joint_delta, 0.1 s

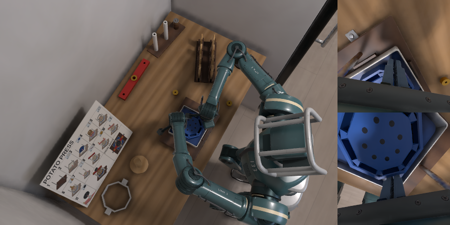R joints 90 46 -97 128 -97 90 -128, 345 -163 55, 3 -10 -99, 51 -86 10, 4. L joints 107 -5 -120 75 -65 61 102, 473 -87 57, 6 -7 -100, 51 -85 10, 5. Torso joints 339. Base. Camera 340 364 1607, 11 -32 -94, -96 -26 -3

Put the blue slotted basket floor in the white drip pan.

R495495498491489493498503 L493498500501501495499503 B500500500
